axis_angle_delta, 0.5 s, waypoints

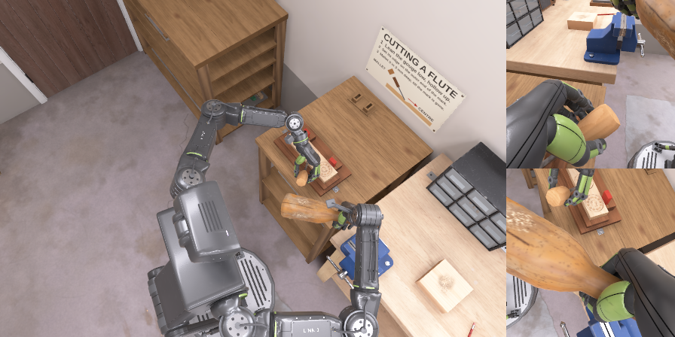R 459 -41 1067, -38 -19 -90, 56 73 -39, 0, tips 15 45 121, 21 49 125, 5 43 123, -13 47 122, -27 47 109. L 456 193 977, -44 -39 -81, -67 74 1, 32, tips 15 -22 124, 20 -70 125, 4 -69 125, -13 -64 122, -27 -66 109. Base. Camera 95 -264 2278, 14 39 -91, 93 -38 -2

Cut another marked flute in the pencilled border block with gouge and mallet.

right position: 0.0 0.1 0.2; rotation: 0.78 0.63 0.01 1.0; thumb: 1.0 3.7 -2.3; index: -0.4 -3.7 -2.6; middle: 0.1 -0.8 -0.5; little: 0.1 0.0 0.0
left position: 0.1 0.1 -0.1; gripper: 1.7; thumb: 0.2 -3.7 -1.4; index: 0.0 2.2 -0.7; middle: 0.1 0.9 -0.3; ring: 0.0 0.3 -0.1; little: 0.0 0.0 0.0
base: 0.0 0.0 0.0
